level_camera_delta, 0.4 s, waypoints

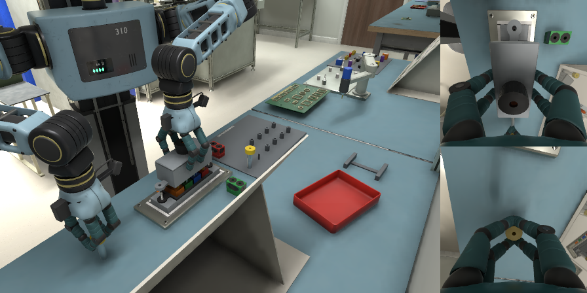R -245 449 397, 0 100 0, 89 0 -46, 0, tips 19 -3 130, 19 4 130, -19 4 130, -19 -2 129. L -94 398 590, 0 100 0, 79 0 -61, 52, tips 18 34 130, 19 -34 131, -19 -34 131, -19 34 131. Base. Camera 508, -1 53 85, 100 2 0

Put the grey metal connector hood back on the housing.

R500500500t500504498i500491495m500494497r500506497 L500514500500502500485t500483497i500526493m500526493r500474493 B500500500
